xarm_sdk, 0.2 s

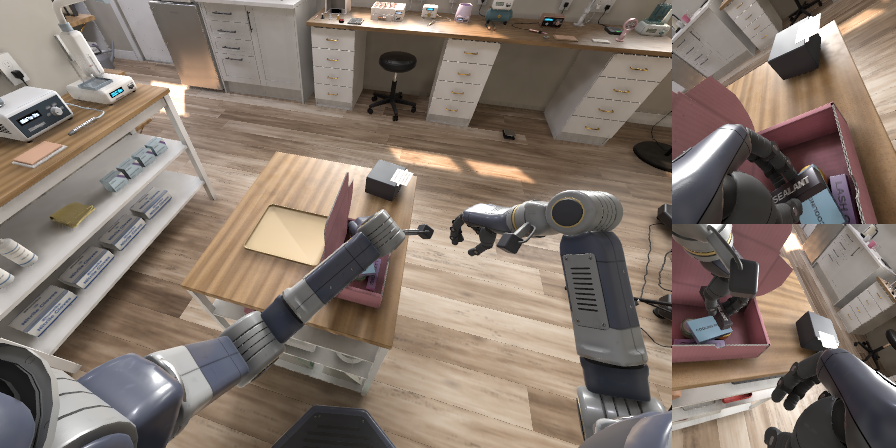R 493 -264 1003, 0 0 -100, 82 57 0, 24, tips 15 27 124, 24 66 126, 6 67 125, -10 40 66, -21 39 60. L 537 -54 908, -1 1 -100, -99 -14 0, 15, tips 15 -32 124, 24 -62 126, 7 -62 125, -10 -43 56, -22 -42 51. Base. Head 4 50. Camera 111 3 1510, 64 5 -77, 7 -100 0
right.set_servo_cartesian([492.7, -264.4, 1003.4, -180.0, 0.1, 125.1])
right.set_gripper_position(212)
right.move_thumb(14.7, 27.5, 124.3)
right.move_index(24.1, 66.3, 125.6)
right.move_middle(6.0, 66.5, 125.2)
right.move_ring(-9.7, 40.3, 66.3)
right.move_little(-21.2, 39.4, 59.6)
left.set_servo_cartesian([537.2, -54.5, 907.9, 179.7, 0.4, -82.0])
left.set_gripper_position(134)
left.move_thumb(15.3, -31.6, 124.3)
left.move_index(23.5, -61.5, 125.8)
left.move_middle(6.5, -62.1, 125.0)
left.move_ring(-9.8, -42.6, 55.8)
left.move_little(-22.0, -42.1, 50.7)
base.move(0.0, 0.0, 0.0)
head.move(4.0, 49.9)

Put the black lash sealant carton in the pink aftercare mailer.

right.set_servo_cartesian([492.5, -264.2, 1003.5, -180.0, 0.2, 125.1])
right.set_gripper_position(216)
right.move_thumb(14.7, 27.2, 124.4)
right.move_index(24.1, 66.5, 125.7)
right.move_middle(6.0, 66.7, 125.2)
right.move_ring(-9.7, 40.3, 65.5)
right.move_little(-21.0, 39.4, 59.7)
left.set_servo_cartesian([545.8, -56.0, 900.3, 180.1, 0.0, -81.6])
left.set_gripper_position(4)
left.move_thumb(16.9, -45.4, 120.0)
left.move_index(22.4, -54.0, 123.6)
left.move_middle(5.8, -55.8, 122.7)
left.move_ring(-9.9, -43.0, 55.2)
left.move_little(-21.6, -42.1, 50.7)
base.move(0.0, 0.1, 0.0)
head.move(3.9, 50.0)
